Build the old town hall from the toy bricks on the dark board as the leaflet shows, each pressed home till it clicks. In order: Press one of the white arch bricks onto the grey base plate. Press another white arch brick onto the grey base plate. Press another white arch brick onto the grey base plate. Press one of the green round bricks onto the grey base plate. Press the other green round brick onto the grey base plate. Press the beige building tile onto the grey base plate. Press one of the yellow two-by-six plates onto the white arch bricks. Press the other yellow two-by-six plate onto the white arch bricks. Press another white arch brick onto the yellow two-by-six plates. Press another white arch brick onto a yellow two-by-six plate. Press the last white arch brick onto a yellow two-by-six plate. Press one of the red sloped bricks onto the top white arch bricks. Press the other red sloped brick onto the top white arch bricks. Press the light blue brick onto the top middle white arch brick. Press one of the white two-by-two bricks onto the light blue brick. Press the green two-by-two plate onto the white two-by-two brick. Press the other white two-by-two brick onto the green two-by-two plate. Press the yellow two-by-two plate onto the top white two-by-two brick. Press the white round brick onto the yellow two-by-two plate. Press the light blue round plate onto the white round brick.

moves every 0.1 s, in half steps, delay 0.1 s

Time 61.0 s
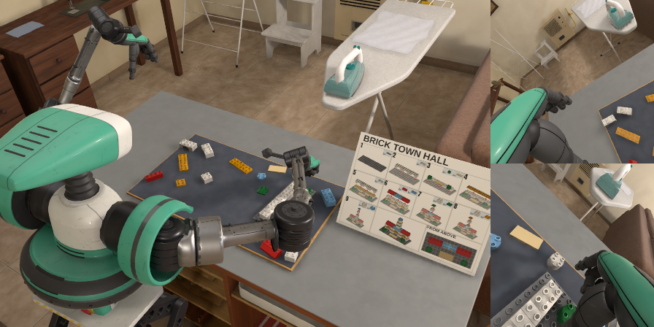C540 R523771550499600503538498592071t515488623i515605624m506544575r490540566l479539559e507707443 L402674588500600500452500412096t515512623i521394624m504394625r487393622l472396602e338690550

R496490505t500515501i500489501
R491486516500498500500t500514499i500488501
R484490526498496499500t500511493i500488494
R477494535498496499500t500511486i500487486
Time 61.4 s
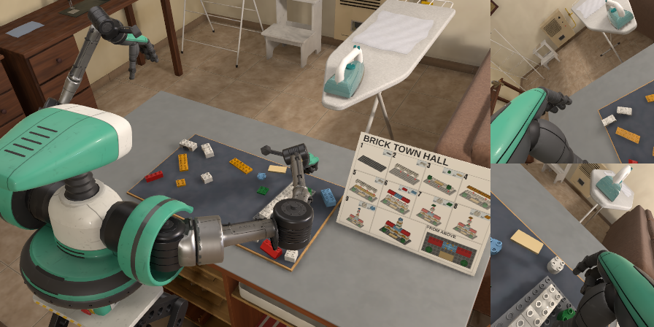C540 R522769552499600503537498593050t515504623i515593625m506544575r490540566l479539559e507707445 L402674588500600500452500412096t515512623i521394624m504394625r487393622l472396602e338690550

R470498545498494499500t501510484i501488483
R467502553499494498500t500505491i501491489
R464506556501492498500t501505495i501496496e476500559
R464510556500492500500t500503499i500501500
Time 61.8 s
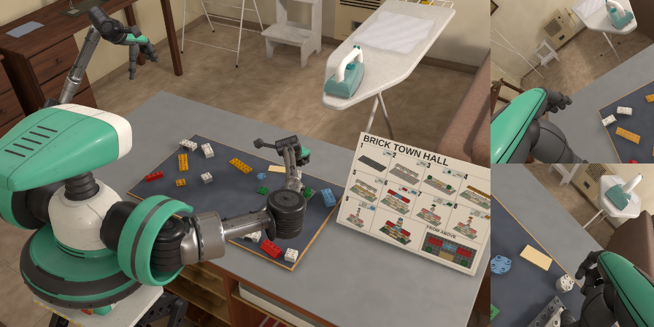C540 R516769562500600501533499594031t516515608i516577608m506544575r490540566l479539559e503708454 L402674588500600500452500412096t515512623i521394624m504394625r487393622l472396602e338690550

R464514556500494500500t500505498i500497498m500500499
R465518552498494499500t500502499i500499499
R469518547499494498500t500503499i500496499
R475518541501496498500t500499500i500500501
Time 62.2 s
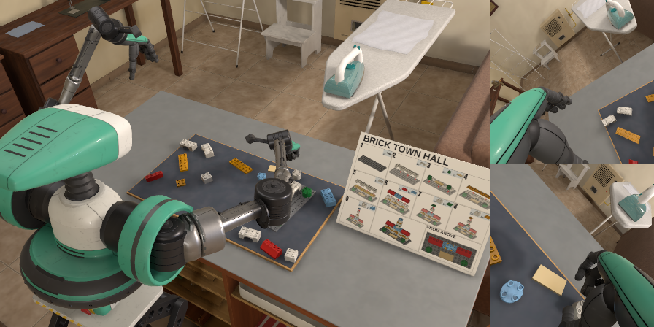C540 R508772574499600500528500596025t516519606i516575607m506544574r490540566l479539559e496709466 L402674588500600500452500412096t515512623i521394624m504394625r487393622l472396602e338690550

R479518533501496498500t500499500
R485516523
R492516514
R496512505
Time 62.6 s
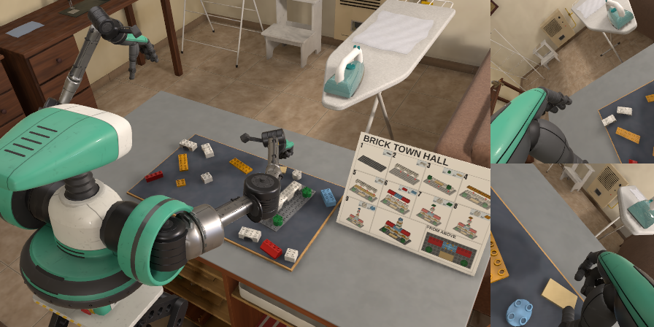C540 R504776580500600500526500597026t516518606i516575608m506544574r490540566l479539559e489711474 L402674588500600500452500412096t515512623i521394624m504394625r487393622l472396602e338690550

hold
R500500500
hold
hold
R501514498
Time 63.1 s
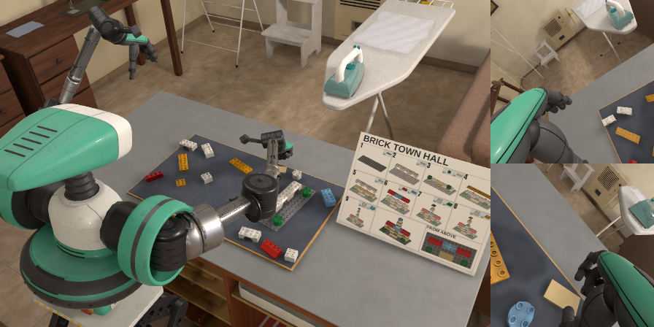C540 R504777580501600500526500596026t516518606i516575608m506544574r490540566l479539559e488712475 L402674588500600500452500412096t515512623i521394624m504394625r487393622l472396602e338690550

R501528496501500502500
R501532496
R501528498
R498518499
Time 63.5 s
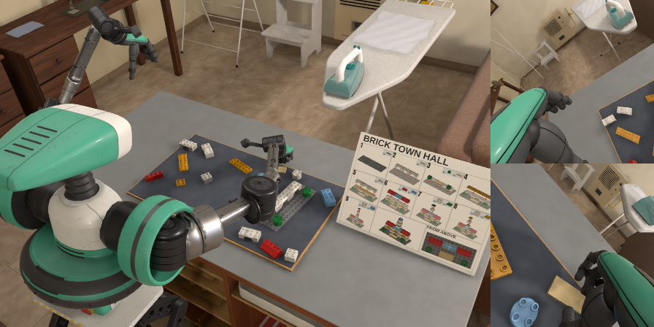C540 R504782580500600500526500597026t516518606i516575608m506544574r490540566l479539559e487715475 L402674588500600500452500412096t515512623i521394624m504394625r487393622l472396602e338690550

R498512499t500502500i500497500
Rt501505500i501495500
Ri501495500
Ri501495500
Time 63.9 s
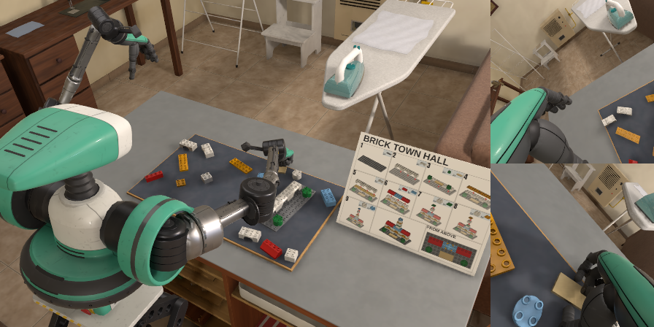C540 R504785580500600500526500597023t516520606i517572608m506544574r490540566l479539559e486716475 L402674588500600500452500412096t515512623i521394624m504394625r487393622l472396602e338690550

Ri500495500
Rt500501500i500495500
Ri500499500
Rt500501499i500498499
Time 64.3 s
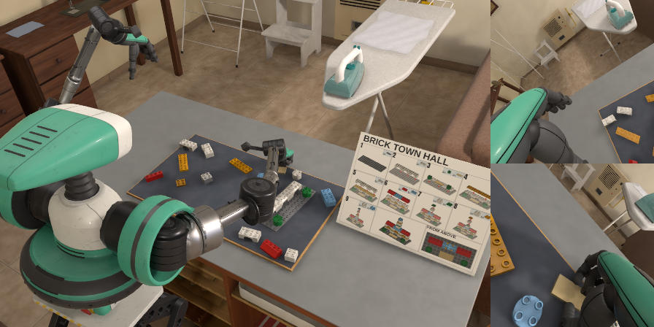C540 R504785580500600500526500597017t517523606i517567608m506544574r490540566l479539559e486716475 L402674588500600500452500412096t515512623i521394624m504394625r487393622l472396602e338690550

Rt500504499i501496498m500500497r500500498l500501498
Rt500505498i501494497r500500497l501500497
R500496500i501495498m500500497l501500497
R502484494500496500500t500506498i501493497m500500497r500500497l501500498
R503470482502490499500m500500497r500500497l500500498
R509462457507476498500m500500497l500500498e559484438
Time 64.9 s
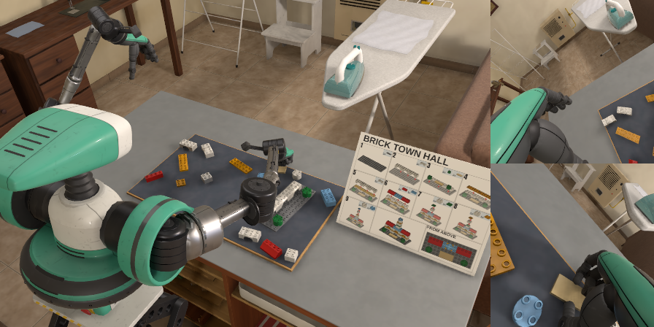C540 R504784579500600500525500597016t517525607i517567608m506544570r491540562l479539556e487716475 L402674588500600500452500412096t515512623i521394624m504394625r487393622l472396602e338690550

R513460431511460499500m500500497r500500497l500500498e571488411
R518460413514448502500e568496395
R518460405516440503500m500500497r499501497l500501498e553504395
R520472400515438505500
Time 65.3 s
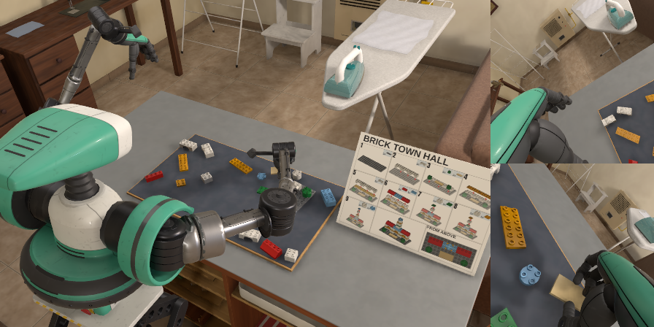C540 R507776567500600507500493600016t517525607i517567608m506544566r491540559l479539553e500713458 L402674588500600500452500412096t515512623i521394624m504394625r487393622l472396602e338691550

R523484398517436507500
R523500398516434509500m500501498r500501499l500501499
R524508401516434509500
R521514410514440510500
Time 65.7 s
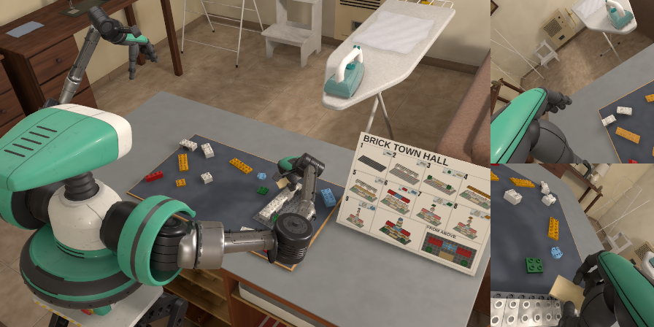C540 R510772547491598517457481588016t517525607i517567608m506544564r490541557l479540552e506717440 L402674588500600500452500412096t515512623i521394624m504394625r487393622l472396602e338690550

R517518424511450512500r500501499l500501499
R512522445506464508500
R508522467503478505500
R503514484501490504500
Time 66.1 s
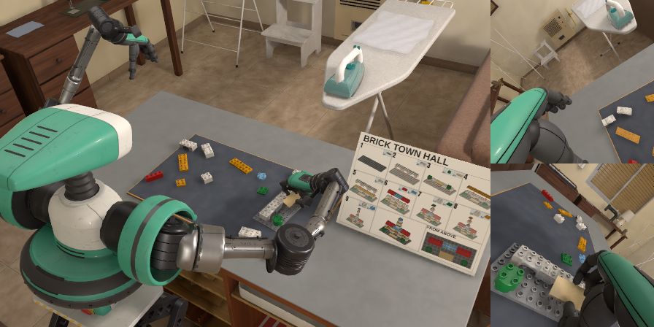C540 R514775531479596520430471566016t517525607i517567608m506545562r490542556l478542551e505721437 L402674588500600500452500412096t515512623i521394624m504394625r487393622l472396602e338690550

R499506496499496502500
hold
R498500499
hold
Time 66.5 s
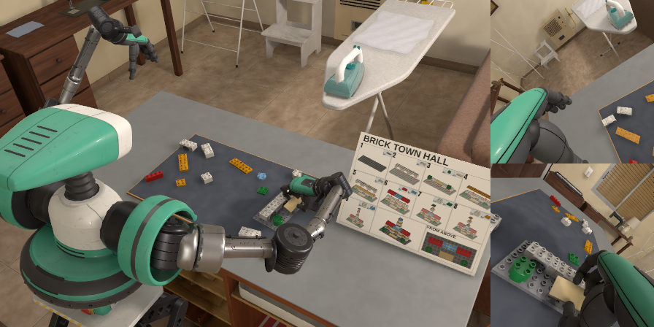C540 R514777529477595519428470562016t517525607i517567608m506545562r490542556l478542551e504722438 L402674588500600500452500412096t515512623i521394624m504394625r487393622l472396602e338690550

R501500498498500501500
R502506501485496508500
R504512501472490517500
R501512502469488518500
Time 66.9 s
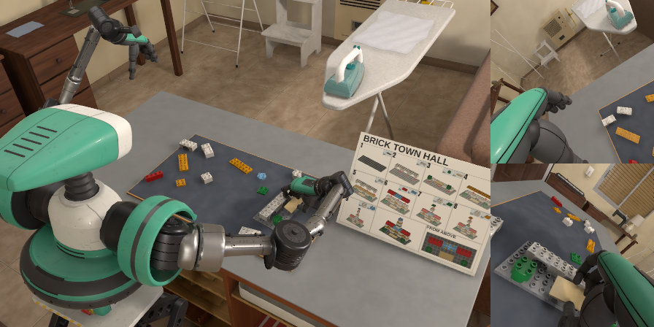C540 R514778529473595512428471563016t517525607i517567608m506545562r490542556l478542551e504722441 L402674588500600500452500412096t515512623i521394624m504394625r487393622l472396602e338690550

R499510502480492511500
R498508501
R499508498
R499508498
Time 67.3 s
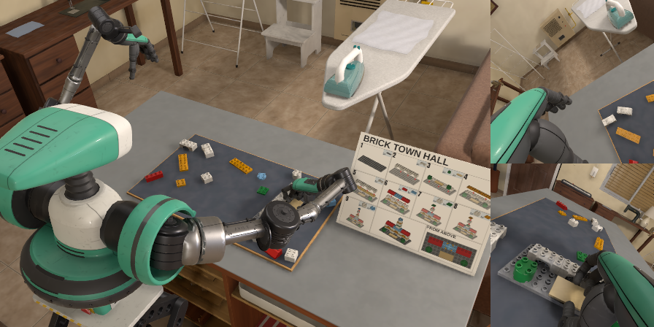C540 R514780528466594499427474563016t517525607i517567608m506545562r490542556l478542551e498721457 L402674588500600500452500412096t515512623i521394624m504394625r487393622l472396602e338690550

R498506501
hold
hold
hold
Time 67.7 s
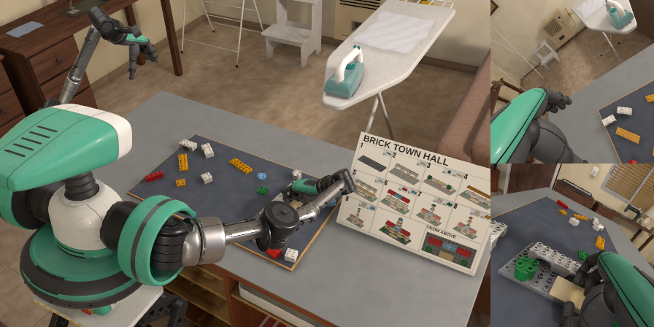C540 R513781529466594499427474563016t517525607i517567608m506545562r490542556l478542551e498721457 L402674588500600500452500412096t515512623i521394624m504394625r487393622l472396602e338690550

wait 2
Ri501493498r500501500
Rt500503499i501497499
Rt500499500i500500499r500499500
Ri500501500r500499500
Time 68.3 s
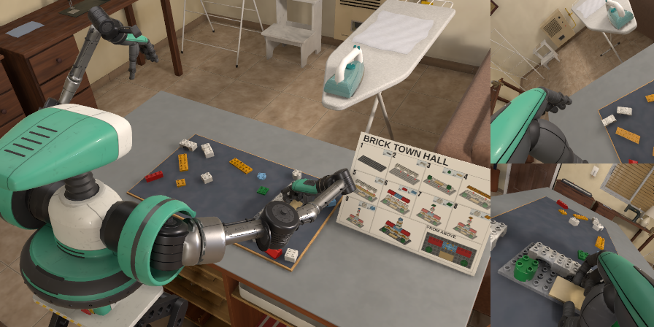C540 R513781529466594499427474563016t517525607i517567608m506545562r490543556l478542551e498721457 L402674588500600500452500412096t515512623i521394624m504394625r487393622l472396602e338690550

Rt500498500i500502500
Rt499496500i499505500m500500502r500500501l500499501
Rt500497500m500499505r500499502
Rm500500506r500499506l501498505
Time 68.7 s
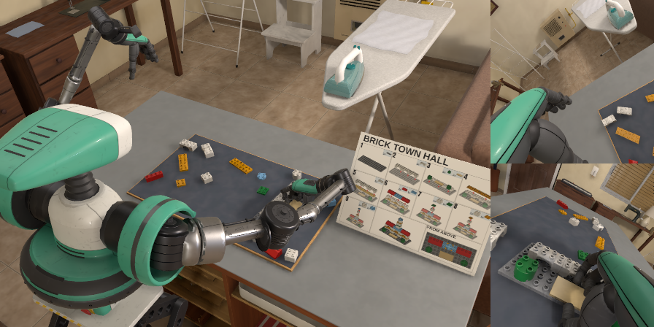C540 R513781529466594499427474563021t516522607i517570608m506545564r490542557l478541551e498721457 L402674588500600500452500412096t515512623i521394624m504394625r487393622l472396602e338690550

Rt500500499m500500506r500499505l501499504
Rm500500506l501499506
R500498500m500499505r500500502
R498488499500502500500r500500502l500499504
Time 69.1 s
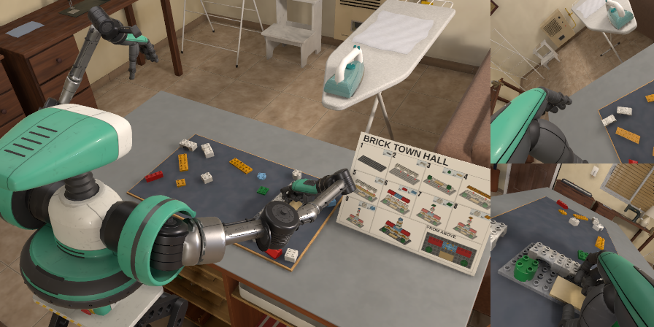C540 R513781529466594499427474563022t516521606i517572607m506544572r490541562l479540557e498721457 L402674588500600500452500412096t515512623i521394624m504394625r487393622l472396602e338690550

R498476499500504500500r500500502l500500502
R501476498499518496500m500500501r500500502l500500501e532490437
R501484498499536491500r500500502
R500492494497552489500t501505500i501495500
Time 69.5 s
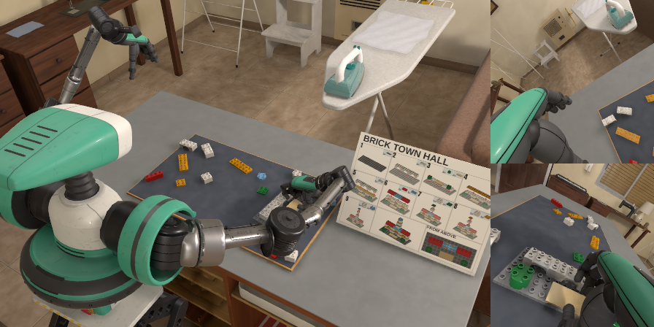C540 R514777529468595502432476569022t516521606i517572607m506543574r490540565l479539559e501720451 L402674588500600500452500412096t515512623i521394624m504394625r487393622l472396602e338690550

R497494495498562487500
R497498497498566487500i501495500
R496500499495566488500t500502500
R496500499493564488500
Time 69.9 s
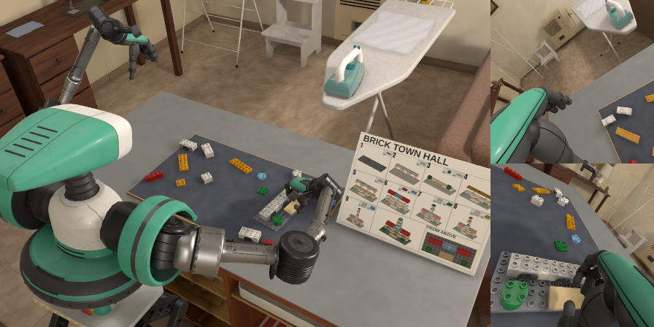C540 R514777528481598510466484593014t517526606i518567607m506543574r490540566l479539559e507717428 L402674588500600500452500412096t515512623i521394624m504394625r487393622l472396602e338690550

R498500499493560489500t500502500
R498500499492556491500t500499500i500498500
R498500501492556493500t500499500i499499500
R498500501490556493500t500501500i500499500
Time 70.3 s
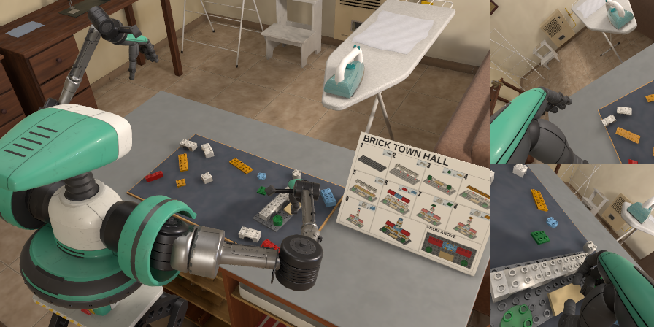C540 R514777528492599510507491599013t517527606i518565607m506543574r490540566l479539559e509711419 L402674588500600500452500412096t515512623i521394624m504394625r487393622l472396602e338690550

R499502502488560492500t500504499i500497499m500500498r500500499l500500499
R501502502487562494500t501500500i500499500m500501500r500500501l501500500
R503500503489560495500t500500501i500501500m500500501
R501504502489552497500m500500501l500500501
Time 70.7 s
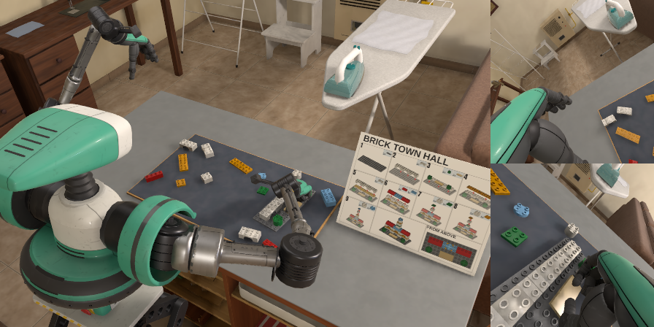C540 R514777528499600504547497588011t517528606i518564607m506544573r490540566l479539559e509711421 L402674588500600500452500412096t515512623i521394624m504394625r487393622l472396602e338690550

R501512502492534498500
R502520501494520500500
R501516498
hold
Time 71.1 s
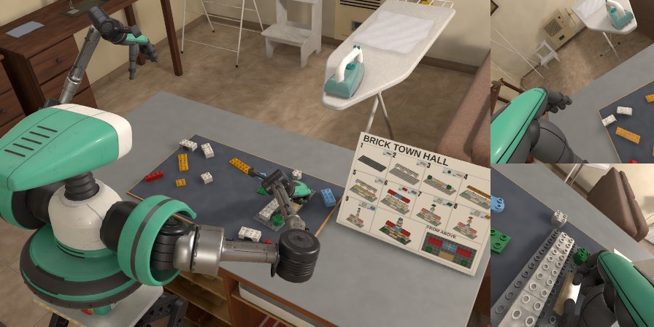C540 R514780529501600499565501576011t517528607i518566607m506544574r490540566l479539560e508714427 L402674588500600500452500412096t515512623i521394624m504394625r487393622l472396602e338690550

hold
Ri500500501
hold
R500506500
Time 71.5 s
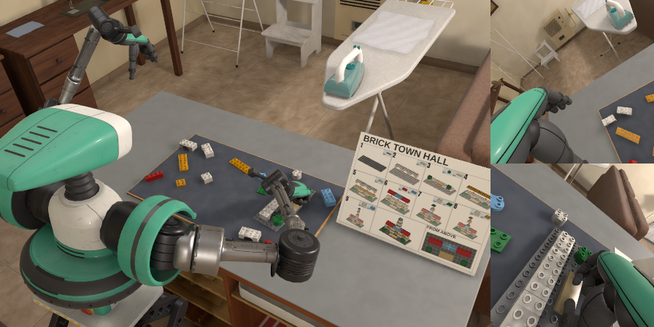C540 R514780528501600498565501576011t517528607i518565608m506544574r490540566l479539560e508715427 L402674588500600500452500412096t515512623i521394624m504394625r487393622l472396602e338690550

R500512500
R501516498
R501520498
R501524498i499501501
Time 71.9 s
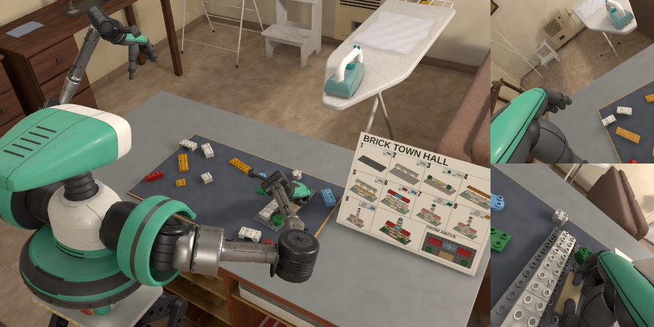C540 R514781529501600499565500576011t517528606i518565607m506543574r490540566l479539560e508715428 L401674588500600500452500412096t515512623i521394624m504394625r487393622l472396602e338690550

R501528498
R501530498t501500501
R501528498i499502502
R499530498
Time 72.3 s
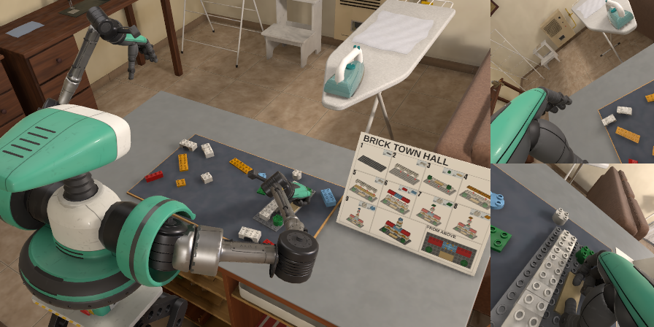C540 R514782529501600500565500576010t517529605i518564606m506543574r490540566l479539560e507716428 L401674588500600500452500412096t515512623i521394624m504394625r487393622l472396602e338691550

R499532498t501499502
Rt501498502i499503503
hold
Rt501497503i498503504
hold
R499528496
R499512496498500499500t502497504i499504505
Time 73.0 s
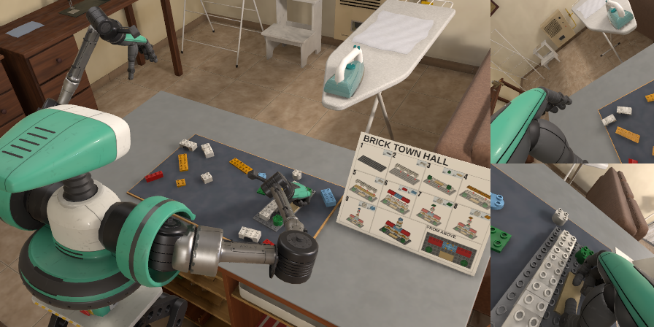C540 R514782529501600500566499575010t517529605i518564606m506543574r490540566l479539560e507716428 L401674587500600500452500412096t515512623i521394624m504394625r487393622l472396602e338691550

R498494493t502494504i498508505
R499482496500500500500t501491503i498510504
R501470496i498510502
R498450499t499499498i500502498
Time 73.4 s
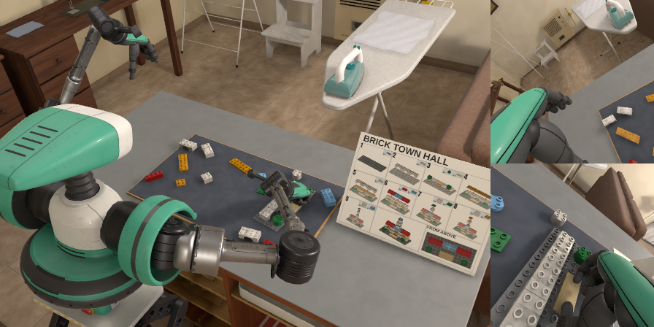C540 R514780528502600500566499575021t519522609i516573611m506543574r490540566l479539560e508715426 L402674588500600500452500412096t515512623i521394624m504394625r487393622l472396602e338691550

R498436499t499502498i501497497
R500434500499500502500t499502498
R500438500
R500452500
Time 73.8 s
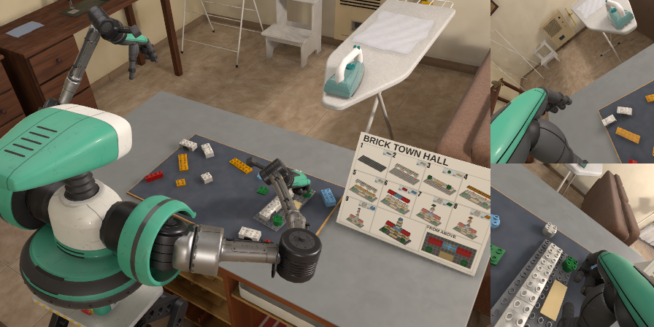C540 R514767528501600500566499575019t517523607i517571608m506543574r490540566l479539560e509712425 L402674588500600500452500412096t515512623i521394624m504394625r487393622l472396602e338690550

R500466500i500499500
R500484500
hold
hold
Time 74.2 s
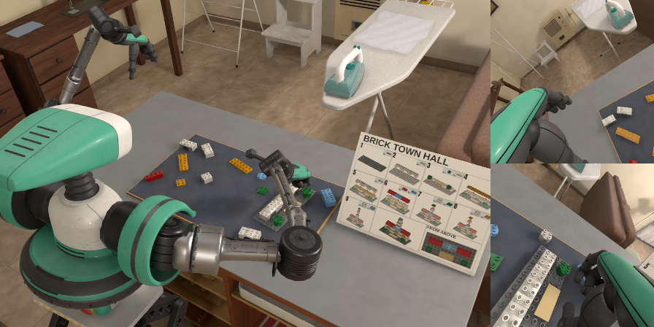C540 R514761528501600500566499575019t517523606i517570608m506543574r490540566l479539560e509710425 L402674588500600500452500412096t515512623i521394624m504394625r487393622l472396602e338690550

hold
B501497496
B503490484
R503500497 B506479467
R507502496499500502500 B509469452
B511461440
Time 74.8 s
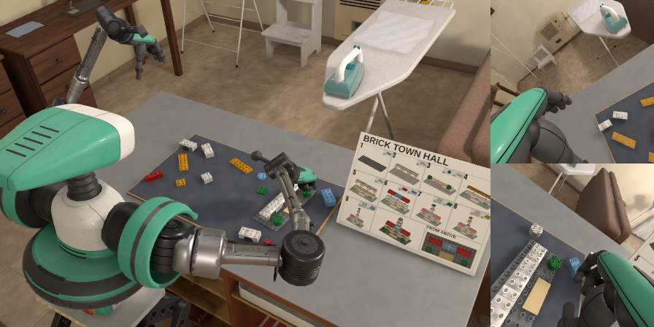C540 R521760521502600500569499572019t517523606i517570608m506543574r490540566l479539560e512710418 L411674587500600500448500415096t515512623i521394624m504394625r487393622l472396602e348691551

B511457433
B511456432
B511459437
B509465445
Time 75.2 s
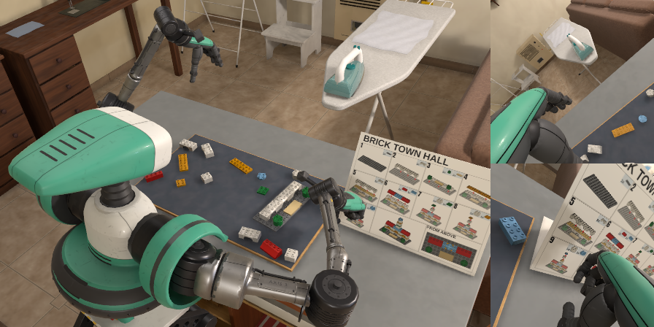C540 R552761489500600499581500558019t517523606i517570608m506543574r490540566l479539560e523710390 L458674573499600500433500426096t515512623i521394624m504394625r487393622l472396602e386690551

B507474458
R495498503 B505485475
hold
hold
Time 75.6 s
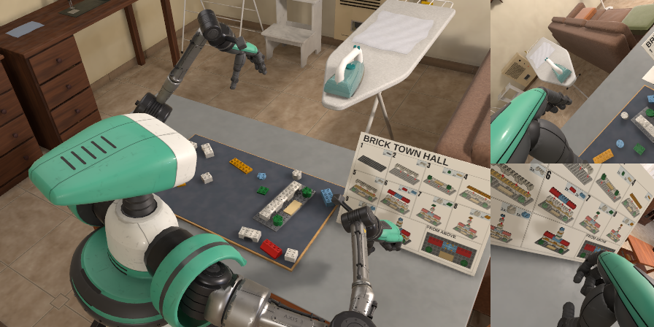C540 R569762464500600500588500548019t517523606i517570608m506543574r490540566l479539560e527710370 L485674559499600501424500435096t515512623i521394624m504394625r487393622l472396602e411690547

hold
hold
hold
hold
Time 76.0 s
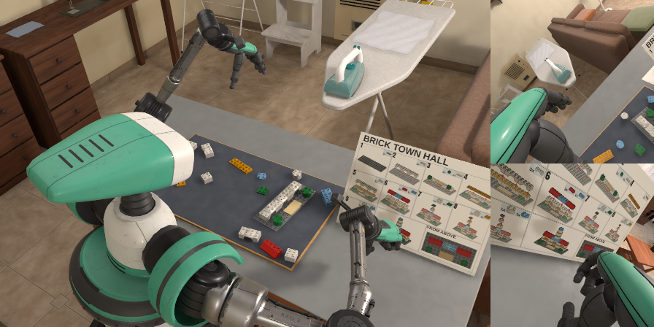C540 R568761465501600499588500547019t517523606i517570608m506543574r490540566l479539560e527710370 L484674560500600500424500435096t515512623i521394624m504394625r487393622l472396602e411690547

hold
hold
hold
hold
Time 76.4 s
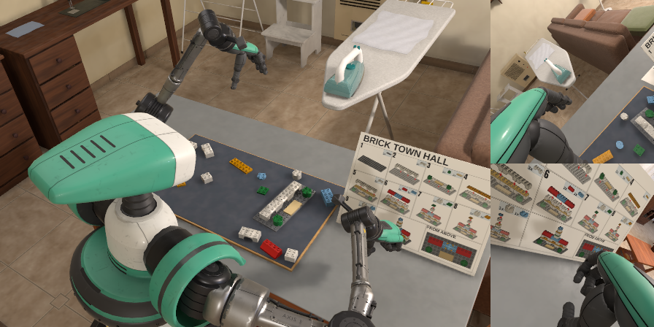C540 R568761465500600500588500547019t517523606i517570608m506543574r490540566l479539560e527710370 L484674560500600500424500435096t515512623i521394624m504394625r487393622l472396602e412690547

hold
Li499500500m500505500r500501500
Li497500500m500529496r500518501l500505503
Li496500500m501553477r500547490l503533506
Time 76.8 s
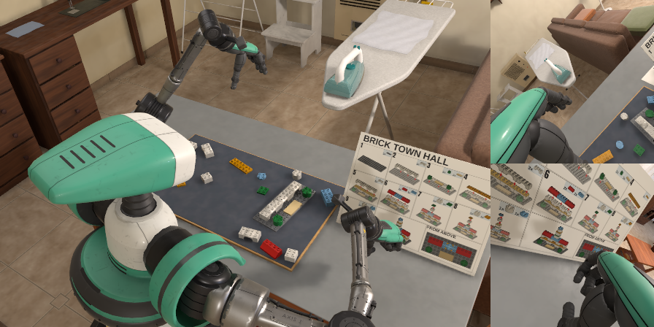C540 R568761464500600500588500547019t517523606i517570608m506543574r490540566l479539560e527710370 L485674560500600500424500435096t515512623i521394624m504395625r487393622l472396602e412690547

Li495500500m502552460r502562461l507560489
Lm502530456r503543450l507557460
Lm501510472r502517458l502529455
Lm500501489r501502481l501504470
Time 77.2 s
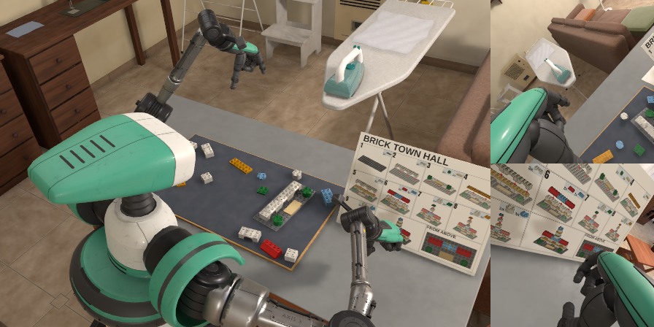C540 R568761465500600500588500547019t517523606i517570608m506543574r490540566l479539560e527710370 L484674560500600500424500435073t515512623i516395624m506454587r489458586l478457591e411690547

Lm500501497l501499491
Lr500500498l501500496
hold
Lr500500499
hold
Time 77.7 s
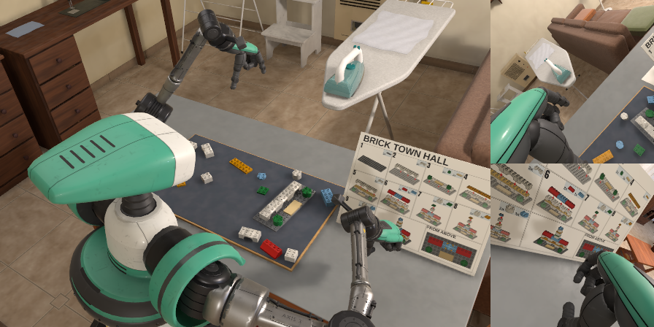C540 R568761465500600500588500547019t517523606i517570608m506543574r490540566l479539560e527710370 L484674560500600500424500435072t515512623i515395624m506457575r490460566l479461560e411690547

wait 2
L490512505500502500500t500499500i500504501e481506507
L478526510500504500500t500494502i500512502e465518512
L463546520500508500500t500488501i500517497
L450562527500512500500t500486500i500514494
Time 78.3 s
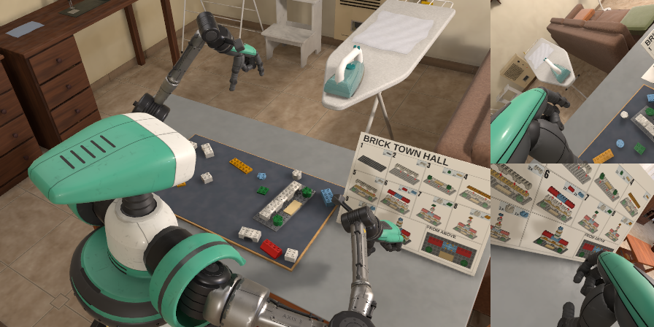C540 R568761464500600500588500547019t517523606i517570608m506543574r490540566l479539560e527710370 L483677561500600501423500436067t515510623i515400625m506457575r490460566l479461560e408692548

L442574533500514500500t500489498i500511488
L438578533500514500500t500491493i501511486
L436580531500514500500t500489486i501509489
L438580531498514499500t501490485i501503495
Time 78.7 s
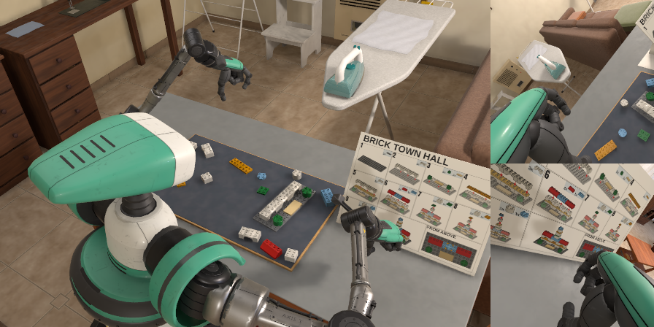C540 R568761465500600500588500547019t517523606i517570608m506543574r490540566l479539560e527710370 L471691567500600501418500443041t515494622i515420613m506457575r490460566l479461560e392704551

L438582531498514501500t500492491i499498500
L438582533499512502500t500496499i501505499m500500498r500500499l500499499
L438582533500514500500t500499498i500502499m500500499r499500500l500499500
L440582532500514500500t500498498r499500500
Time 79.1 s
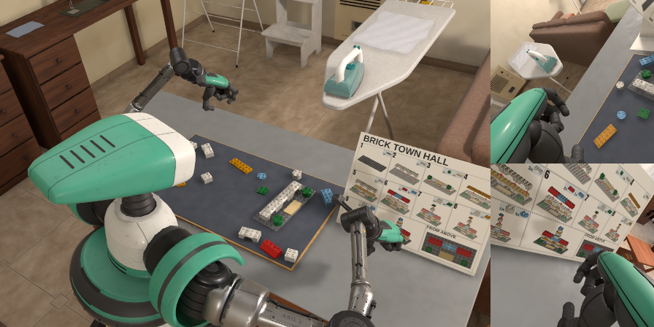C540 R568761465500600500588500547019t517523606i517570608m506543574r490540566l479539560e527710370 L458709574500600500412500452028t516483609i516424608m506457574r490460566l479461560e371712548

L443582531500512500500t501491496i501505498m500500498r500500498l500500498e406470467
L445578529500512500500t500499499i500499500m500500501r501500500l500501500e411450464
L453564523500510500500
L468548517500508500500r500500501e460462480
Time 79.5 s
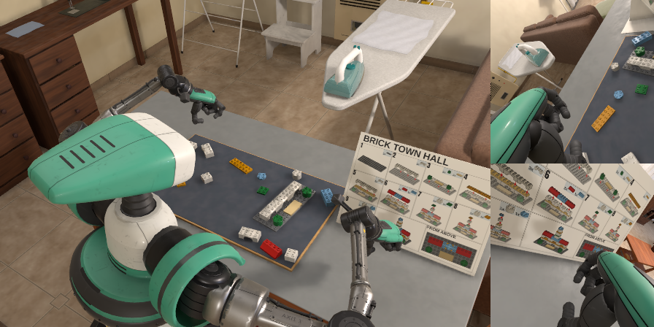C540 R568761465500600500588500547019t517523606i517570608m506543574r490540566l479539560e527710370 L446726581500600500408500460020t516478606i517428606m506457573r490460565l478461558e351707541

L475540513499506502500e486510490
L475540513499506502500e495546490
L468552517500508500500e493564483
L453570523500510500500e494574477
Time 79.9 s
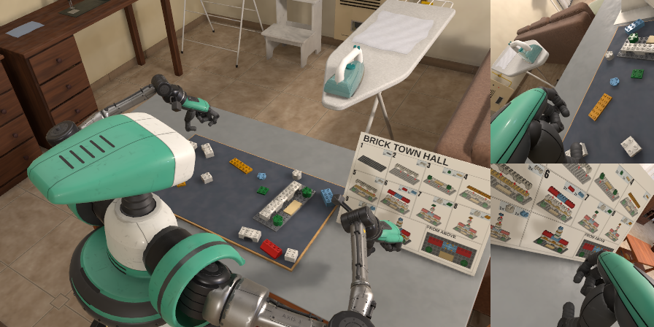C540 R568761464500600500588500547019t517523606i517570608m506543574r490540566l479539560e527710370 L440736584500600500406500465026t516481607i516425607m506457574r490460566l478462559e345706538

L443584529499512502500e494572473
L443586531499512502500e494558473
L443588531500512500500e493544475
L443588531500512500500
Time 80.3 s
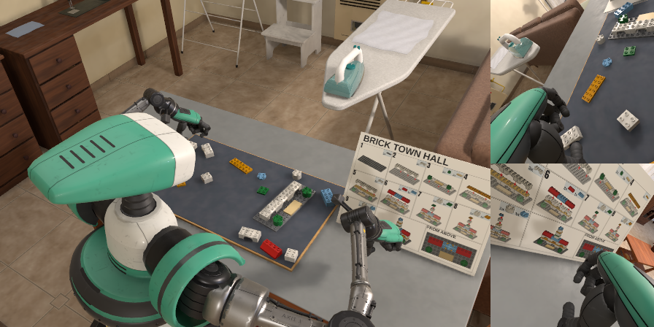C540 R568761465500600500588500547019t517523606i517570608m506543574r490540566l479539560e527710370 L429752590500600500404500473026t516481607i516425607m506457574r490460566l478462559e344720532

L448582528499512502500
L453574525499512502500
L464560521502508501500
L478546512502504501500
